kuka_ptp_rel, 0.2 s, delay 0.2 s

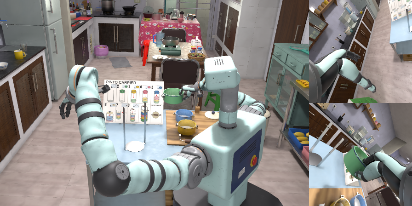R joints 16 73 9 121 79 -73 48, 491 -366 306, 36 4 -93, 92 13 37, 0, tips 13 34 103, 18 44 105, 5 45 105. L joints -8 110 57 98 141 -112 59, 373 419 520, 0 0 -100, -100 0 0, 81, tips 13 10 103, 18 -89 104, 3 -90 105. Torso joints 280. Base. Camera -370 864 988, 59 -68 -43, -74 -67 3

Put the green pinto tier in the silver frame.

R: PTP_REL {A1 11.12, A2 -4.07, A3 -8.34, A4 -3.08, A5 -1.01, A6 -3.47, A7 1.93}
L: PTP_REL {A1 0.04, A2 -0.03, A3 0.06, A4 0.01, A5 0.05, A6 -0.11, A7 0.07}
